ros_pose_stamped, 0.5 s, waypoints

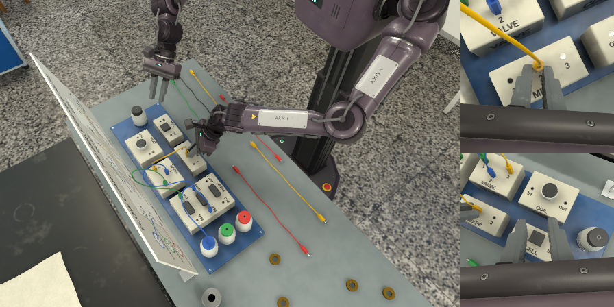R 586 -220 215, 54 32 -78, 50 -86 0, 23. L 575 -53 82, 48 -27 -83, -49 -87 0, 11. Base. Camera 831 504 1046, -32 -42 -85, -80 59 1
right_pose: {position: {x: 0.5856, y: -0.2199, z: 0.2150}, orientation: {x: -0.911, y: -0.246, z: -0.320, w: 0.087}}
right_gripper: {position: 0.0235}
left_pose: {position: {x: 0.5752, y: -0.0526, z: 0.0824}, orientation: {x: 0.926, y: -0.245, z: 0.279, w: 0.072}}
left_gripper: {position: 0.0110}
base: {forward: 0.0000, left: 0.0000, turn_left: 0.000}

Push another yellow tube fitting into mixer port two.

right_pose: {position: {x: 0.5880, y: -0.2205, z: 0.2135}, orientation: {x: -0.911, y: -0.246, z: -0.320, w: 0.082}}
left_pose: {position: {x: 0.5755, y: -0.0524, z: 0.0757}, orientation: {x: 0.927, y: -0.250, z: 0.269, w: 0.075}}
left_gripper: {position: 0.0011}
base: {forward: -0.0001, left: -0.0005, turn_left: -0.001}
